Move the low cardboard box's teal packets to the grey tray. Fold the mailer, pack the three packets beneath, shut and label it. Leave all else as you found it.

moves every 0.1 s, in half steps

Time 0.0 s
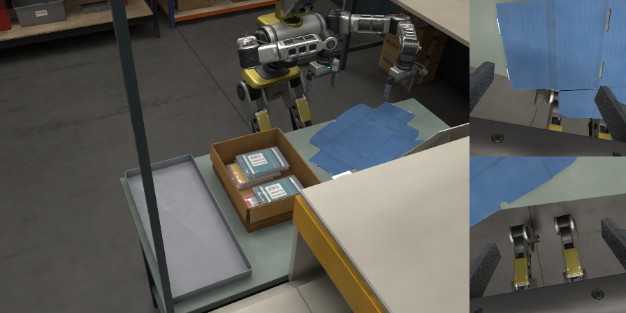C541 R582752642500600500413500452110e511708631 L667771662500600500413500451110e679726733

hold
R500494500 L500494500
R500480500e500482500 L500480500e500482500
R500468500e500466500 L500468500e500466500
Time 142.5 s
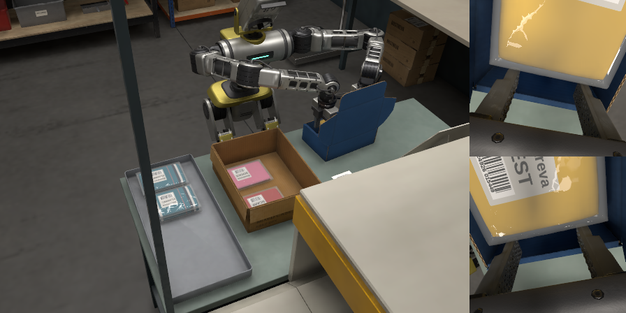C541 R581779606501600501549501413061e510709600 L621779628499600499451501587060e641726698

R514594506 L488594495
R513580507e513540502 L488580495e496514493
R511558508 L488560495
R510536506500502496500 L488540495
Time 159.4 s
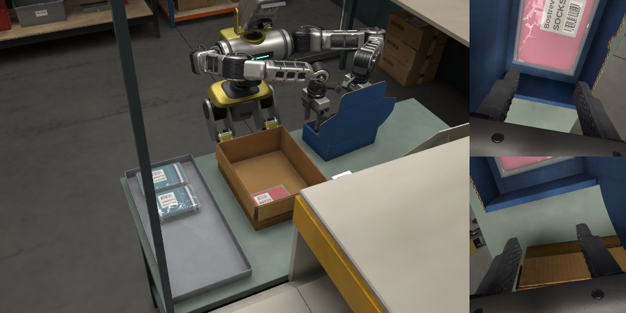C541 R566761597500600500546500411060e494699594 L609761621500600500452500588059e639720685

R408500449500504500500e409492468 L409500451
R408500449e410498475 L410502452500500500500
R414500452501502502500e418500482 L416500456
R449500470501502502500 L449500472
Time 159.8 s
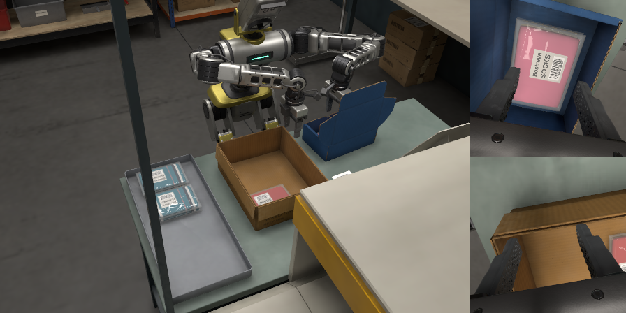C541 R546761586500600500545500410060e475698589 L589761610500600500452500588059e633717667

R484500490 L484500490
hold
hold
R459500478500502500500 L461500477
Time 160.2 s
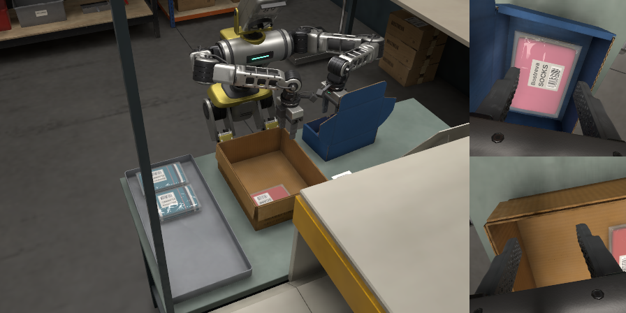C541 R544761585500600500544500410060e473698588 L587761609500600500452500588059e632717665

R421500456 L423500457
R404500446500504500500e413504498 L406498450e441486422
R408500449e419504504 L410498452e437484427
R412498451500504500500e421508508 L412500451e433488431
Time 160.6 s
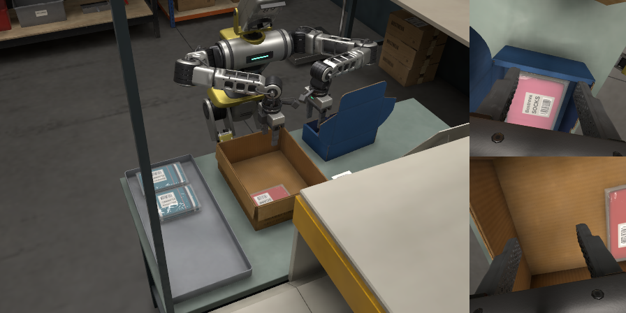C541 R526761575500600500542500409060e455700588 L569760599500600500452500588059e620715649

R411500447e426514509 L410500448
R420508438500502500500e443518507 L416500442501502497500
R439516430 L428500436503506492500
R477530426 L448502426506510486500
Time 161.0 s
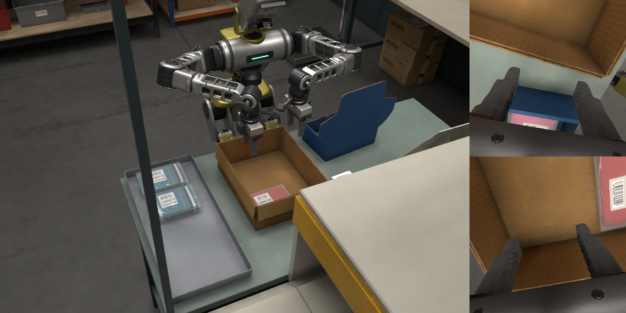C541 R509762561501600500540500408060e442703589 L550761586503600502454500589059e601713635

R514542423 L466508418509514482500
R533548420 L486536438506512486500
R538550417498498501500e578530477 L499570464502506490500
R540552416e587534482 L510592484
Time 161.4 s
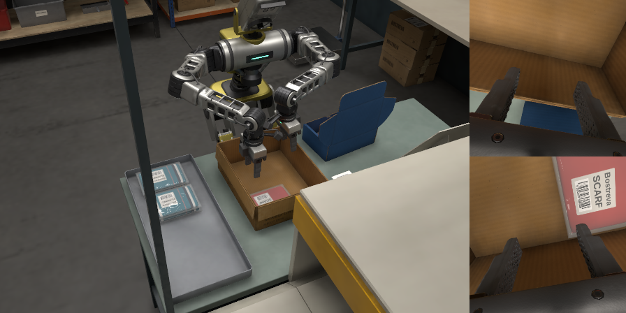C541 R513772544500600501541501409060e454710584 L545769573514599506460500592059e582717627

R539554419 L514600497499502498500
R530564437 L516598505
R521574462498498501500 L514590506e515540503
R511568483 L512572505
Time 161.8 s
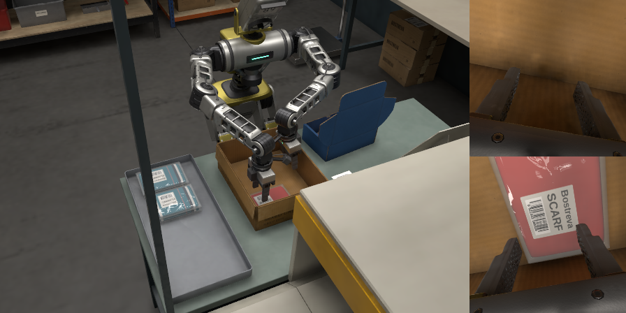C541 R519786530499600501541501409060e471721582 L549790574515599506461500592059e584728627

R505550497 L506552503
R499528519 L504528503
R495512543
R493512556e448478500
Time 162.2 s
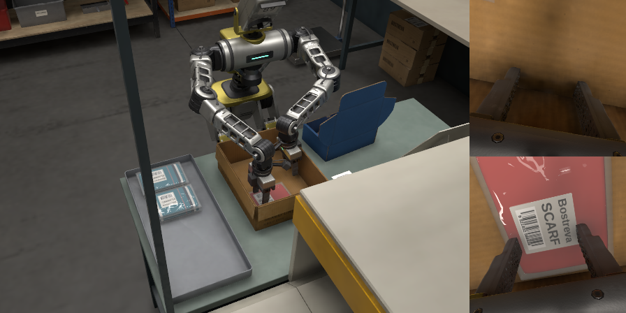C541 R519792534500600500542500409060e468723582 L549796574514599506461500592059e585731627

R492512558e454476502
R492510558
R492512558
R492512558
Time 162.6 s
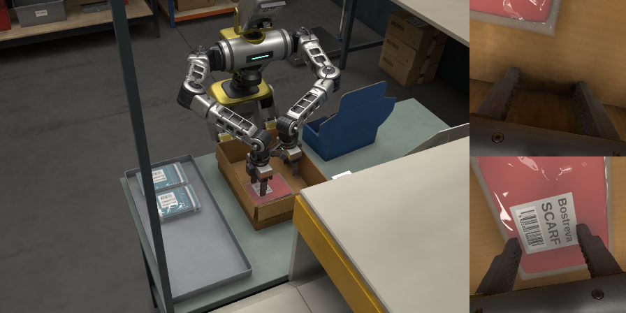C541 R518792546500600500542500409060e459718583 L549796574514599506461500592059e585731627

R490512559
R491512561
R491512557e471490506
R492512549500500500500e482488505
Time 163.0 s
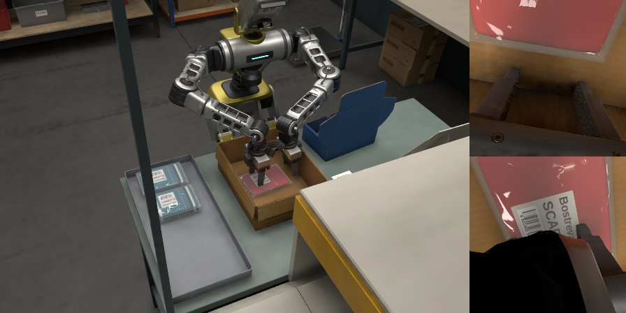C541 R516792558500600500542500409060e452716584 L549796574514599506461500592059e585731627

R494512539
R495512525
R496510509
R489490497498502505500
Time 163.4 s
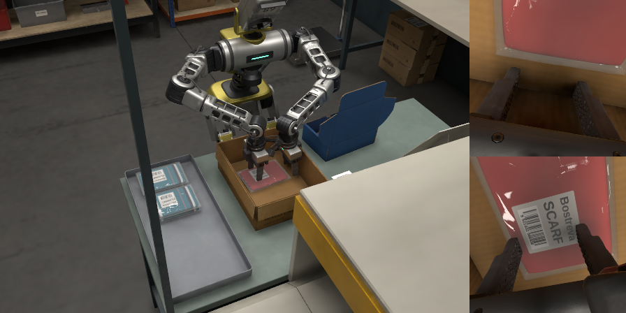C541 R515792564500600500542500409060e450715584 L549796574514599506461500592059e585731627

R478466489495502512500
R464460474493502513500 L503504501
R447478462495502512500 L503498501
R437492456495502512500
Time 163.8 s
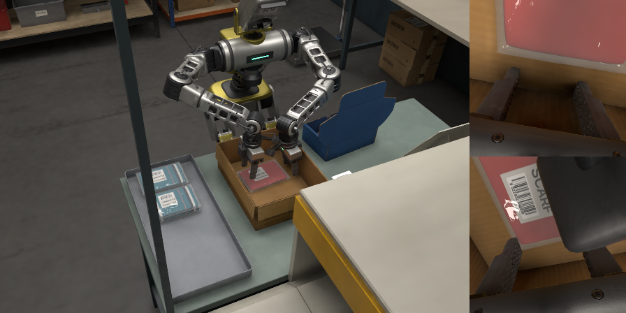C541 R507786559491600496541500409060e447712586 L549796574514599506461500592059e585731628

R437492456495502512500e479492507 L500496500
R460494471496502509500 L500498500500500500500
R486500490
R499502498
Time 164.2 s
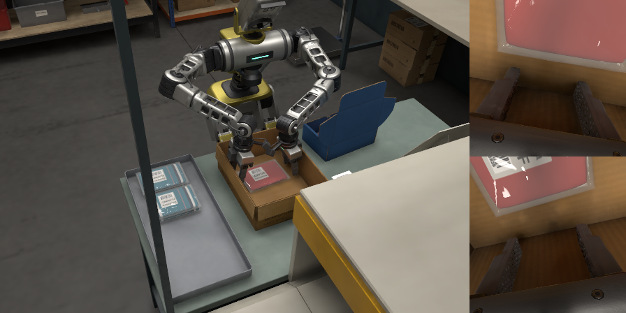C541 R498785552485599494539500408060e444710587 L549796574514599506461500592059e585730628

hold
hold
R496520502 L498498501
R493546499 L497498504
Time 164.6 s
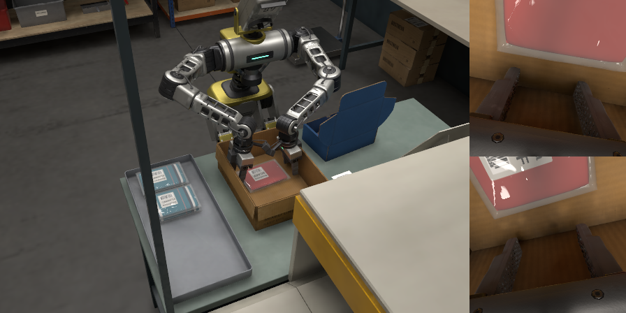C541 R498788552485599494539500408060e444711586 L549795575514599506461500592059e585730628

R490552498
R493540499501500497500
R504522503503498492500 L492502497497498506500
R516508505506496486500 L482502496494496514500
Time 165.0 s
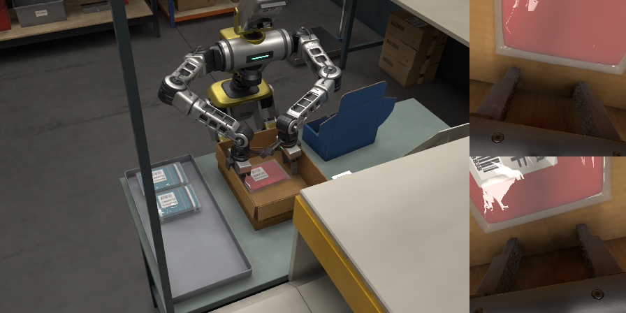C541 R498796553489599495540500409060e443716586 L548796574511599504460500592059e586730628

R523502506507496483500 L478502496493494517500
R523502506509496482500 L477502494491496518500
R523502506508496485500 L478502493492498515500
R521500509505498488500e500500500 L480500492495498512500
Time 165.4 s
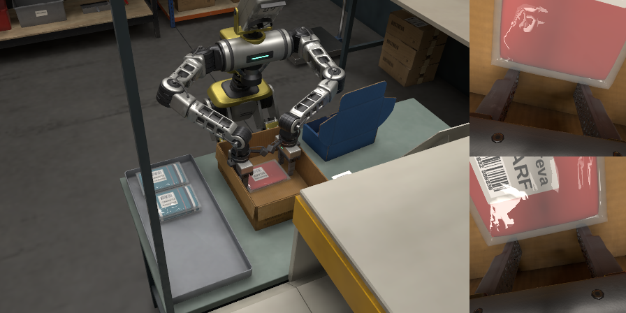C541 R502796554501600500543500410060e441718586 L544796573500600499457501590060e590732629

R518498509 L481500494497500508500
hold
R514492506 L485492497
R513484507 L487484496
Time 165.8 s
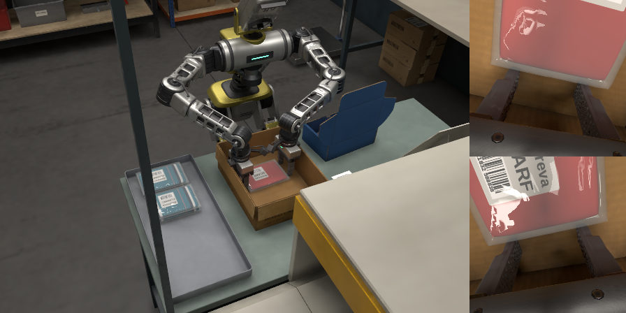C541 R502795554501600501543500410060e441717586 L544795573499600499457500590060e590732629

R513456507 L487456496
R513424507 L486424498e501460497
R513408507e496480505 L486406498e500448500
R512406505e496464509 L486406498e495450503
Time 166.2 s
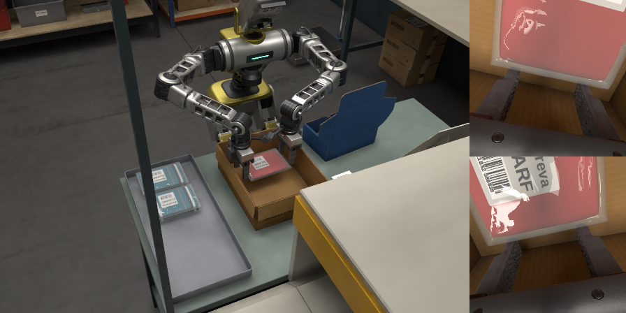C541 R502780554501600501543500410060e439713587 L544779573499600499457500590060e590725629

R512408505e499454512 L485406497
R513408507e501460511 L487408498
R513436507 L486438498
L486476498
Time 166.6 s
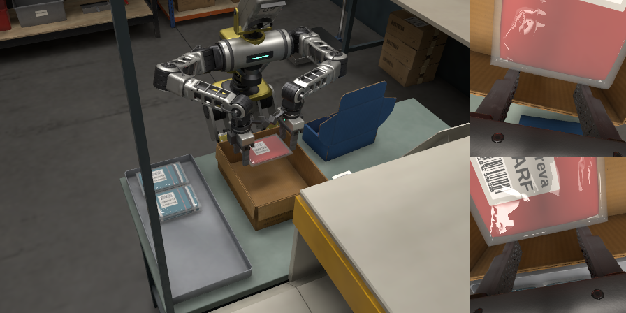C541 R502764554501600501543500410060e439705590 L544764573499600499457500590060e589716630

L487494496
hold
hold
R519498549 L493498542
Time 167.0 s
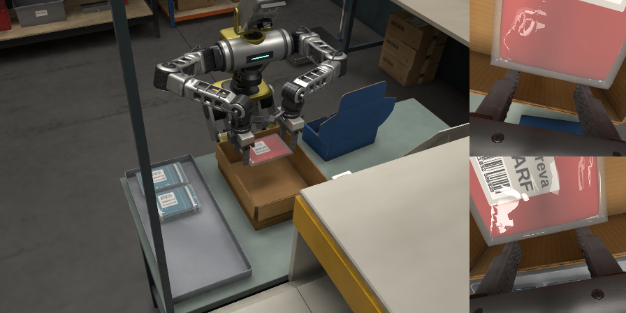C541 R502764555501600501543500410060e439705590 L544764574499600499457500590060e589716629

R529498586502498495500 L501498583498498505500
R551494593502496495500 L523498592498498505500
R569496581e536478495 L542498577500498504500
R587498567501498497500 L561500561
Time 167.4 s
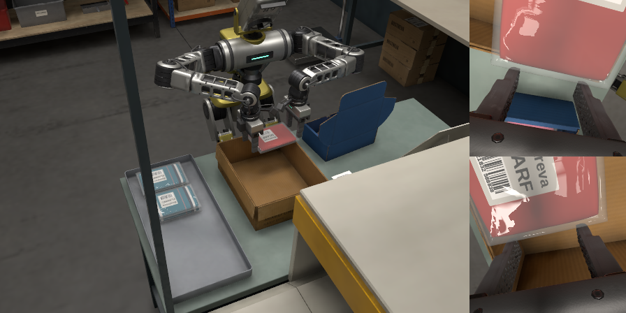C541 R512764572502600501545500410061e440703590 L553764592499600499455501589060e607716638

R599498556 L572498551500500504500e576498560
R604498552503498496500 L576498546
R604498552 L578498545500500504500
R604498552e589488498 L578500545
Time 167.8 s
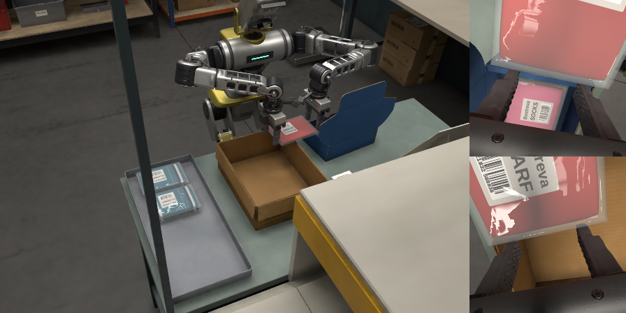C541 R532764582500600501546501411061e458700587 L573764603499600499454500589060e623717652

R604498552501498493500e590488505 L578498545
R604498552 L577498543499500503500
R604498552 L577498543
R604498552502500495500 L577500543500500504500
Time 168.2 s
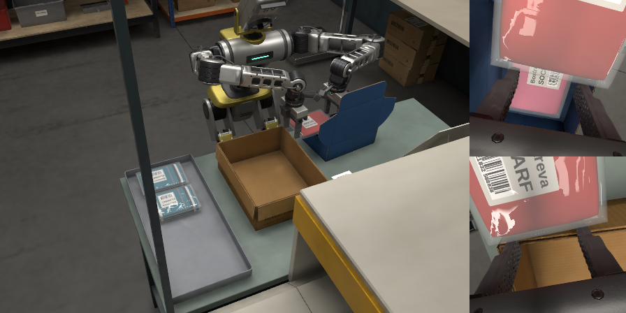C541 R552764592501600501547501412061e477699589 L592764613499600499453501588060e634719669

R604496552e594504525 L577498543
R604496552502500495500e595502534 L577498543
R604500552501498493500e593508540 L577502543497500504500
R601510551e589518541 L576512542
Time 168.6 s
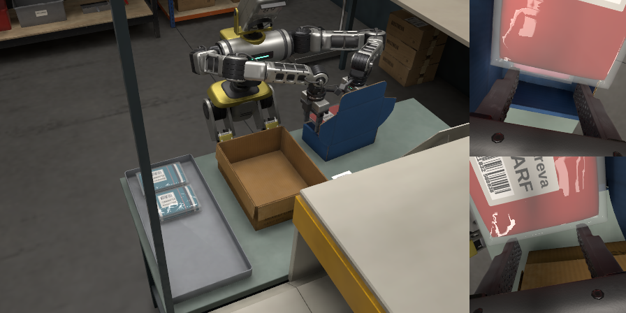C541 R572765601501600501548501412061e497700595 L612764623499600498452501588060e640722687

R593522549 L569524536500500504500
R567554533 L541556522
R538582516 L512582505
R520582508e519538501 L495582496
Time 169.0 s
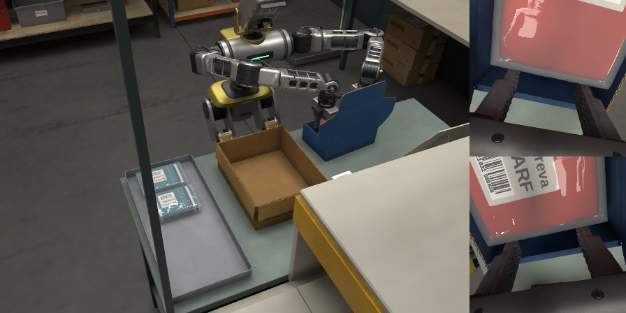C541 R581778606501600501549501413061e510709600 L621778627498600499451500587060e641726698

R514566506 L490568494e501512497
R513548507 L488552495e500506496
R511534508500502496500 L488536495
R507518505499502498500 L492518497499502503500
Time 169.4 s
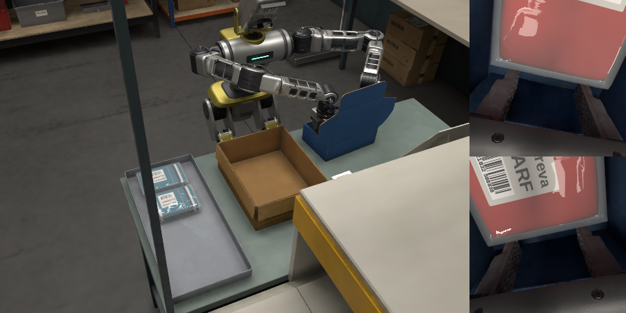C541 R582788606501600501549500413061e511714600 L622788627499600499451500587060e641728698

R502506504 L496506502500502500500
R497500499500502500500 L502500504502502499500
R494498497498500501500 L505500504502502499500
R494500497498500501500
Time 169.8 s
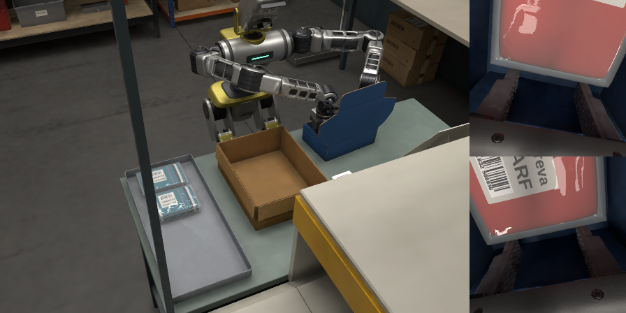C541 R581788605500600500549500413060e511714600 L622788628500600500452500588059e641728698

L503500501
hold
hold
R500498500
R500492500e503492501 L501494502e502492499
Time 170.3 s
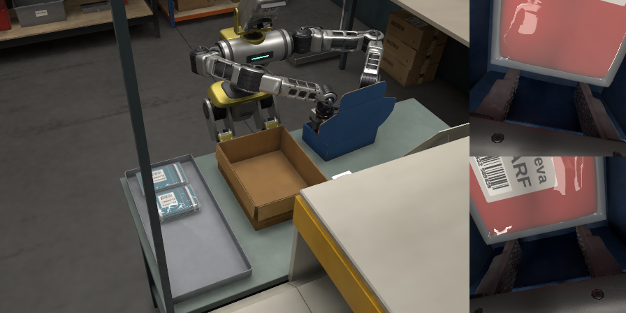C541 R580788605500600500548500412060e511714600 L623788628500600500452500588059e641728698

R500480500e503480501 L500480500e500478500
R500466500e502470499 L500466500e502466499
R500454500e500460500 L500454500e500460500
R500452500e500458500 L500452500e500460500
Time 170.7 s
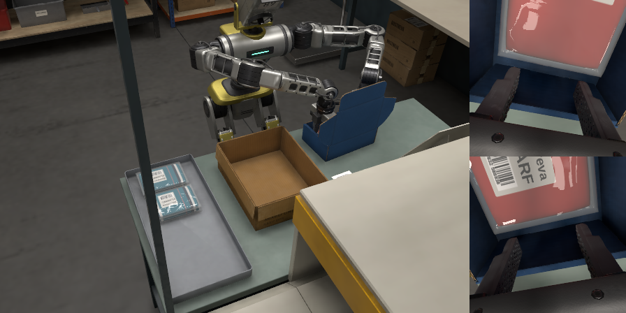C541 R581781605500600500548500412060e511707600 L623781628500600500452500588059e641722698

R500458500e503460501 L500458500e502460499
R500462500e500460500 L500462500e502460499
R500460500e500458500 L500458500e502460499
R500458500e500460500 L500458500e500460500
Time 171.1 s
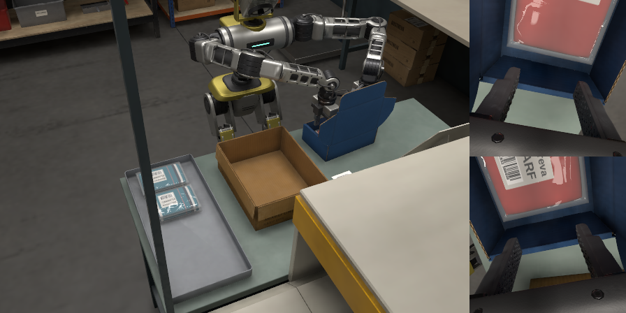C541 R581771605500600500548500412060e511698600 L623771628500600500452500588059e641713698

R500464500e502466499 L500464500e502462499
R500462500e503460501 L500462500e502460499
R500460500e501458502 L500460500e500460500
R500464500e500466500 L500464500e500466500
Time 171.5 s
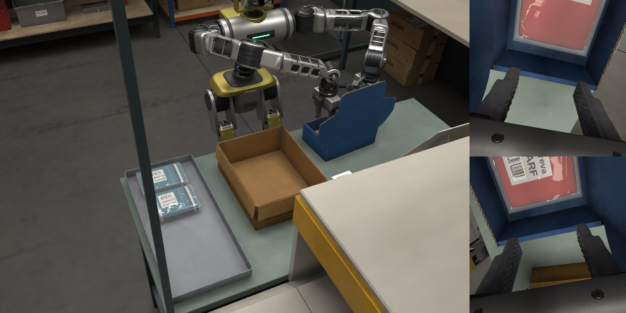C541 R581762605500600500548500412060e511689600 L623762628500600500452500588059e641704698

R500468500e502468499 L500468500e500468500
R500472500e503466501 L500472500e500464500
R500482500e503476501 L500482500e499472498
hold
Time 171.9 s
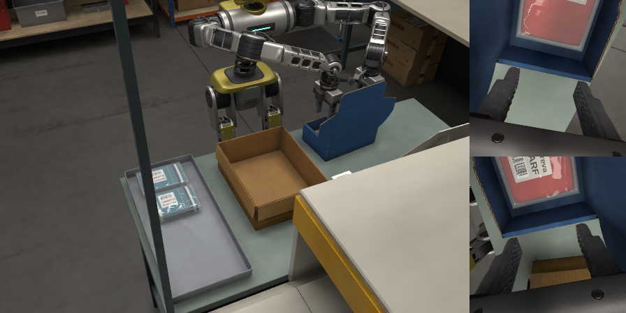C541 R581757605500600500548500412060e511683600 L623757628500600500452500588059e641697698

R500500500 L500500500
hold
hold
hold
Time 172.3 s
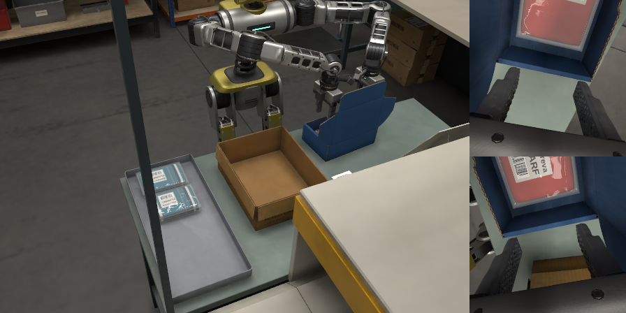C541 R581757605500600500548500412060e511683600 L623757628500600500452500588059e641697698

B500500503
B499500515
B498500532
R502498504 L502500504 B497500548
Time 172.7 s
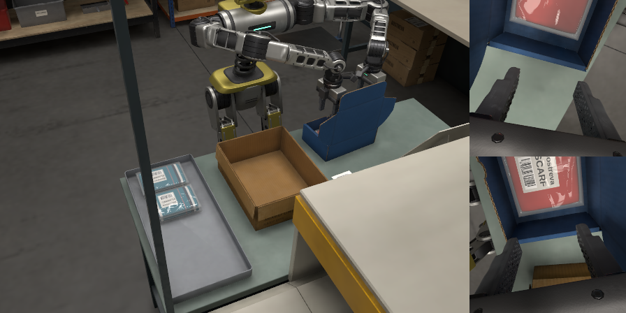C541 R586757610500600500554500416060e515682600 L626757636500600500446500584059e640697704

B497500559
R501500502 L501500502 B497500563
B497500561
B497500553
